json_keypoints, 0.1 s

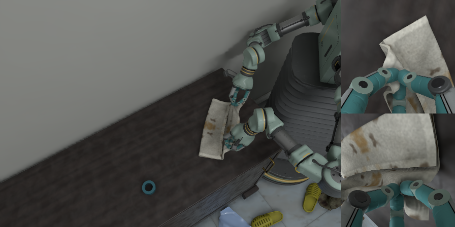R 420 203 899, 17 50 -85, -73 -52 -45, 1, tips 0 -6 147, 10 6 148, -7 2 148. L 415 423 900, 40 9 -91, 91 7 41, 1, tips 0 7 146, 7 -2 148, -11 -4 148. Camera 462 896 1908, 20 -48 -85, -96 -26 -9
{"right": {"points": [399.9, 143.8, 1001.6, 427.7, 208.5, 903.9, 412.6, 197.8, 894.7], "thumb": [0.0, -6.0, 146.8], "index": [10.0, 5.8, 148.1], "middle": [-7.1, 2.1, 147.5]}, "left": {"points": [366.3, 412.4, 1009.3, 424.2, 424.0, 904.3, 404.9, 422.6, 895.6], "thumb": [0.0, 6.9, 145.9], "index": [6.7, -2.0, 148.0], "middle": [-11.0, -4.5, 147.7]}}

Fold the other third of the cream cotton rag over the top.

{"right": {"points": [435.9, 143.4, 1005.2, 450.8, 210.0, 905.6, 429.7, 196.1, 896.7], "thumb": [0.0, 8.0, 138.4], "index": [-10.0, -5.4, 134.5], "middle": [12.5, -7.4, 134.0]}, "left": {"points": [412.6, 411.2, 1017.6, 449.3, 422.5, 903.2, 424.9, 420.8, 897.9], "thumb": [0.0, -5.2, 139.2], "index": [-13.0, 7.4, 134.2], "middle": [9.9, 6.1, 135.1]}}
